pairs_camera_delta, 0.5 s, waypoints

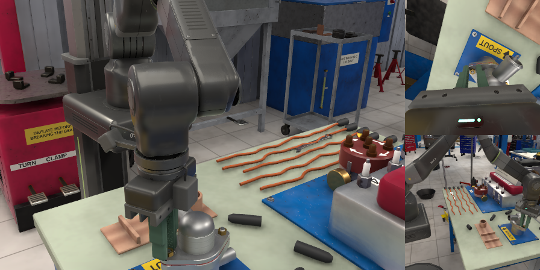R -54 156 586, -1 92 39, 43 -35 83, 16. Camera 465, 1 -92 -39

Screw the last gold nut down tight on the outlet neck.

position x=-1 y=+2 z=-5 rotation rx=+0.5 ry=-43.5 rz=-18.5
